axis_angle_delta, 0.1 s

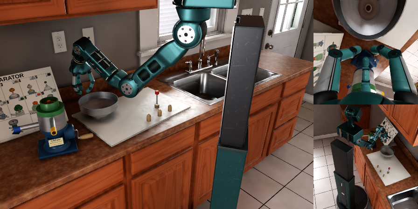R 613 -72 206, 1 -1 -100, -80 60 -1, 26, tips 0 -21 152, 18 11 152, -19 11 152. Base. Camera -73 959 752, 26 -85 -46, -96 -29 1

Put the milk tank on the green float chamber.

position: -1.1 -5.6 -3.4; rotation: -0.59 -0.73 -0.36 0.2; gripper: 2.6; thumb: 0.0 0.0 0.0; index: 0.0 0.0 -0.1; middle: -0.1 0.0 0.0
base: 0.0 0.0 0.0
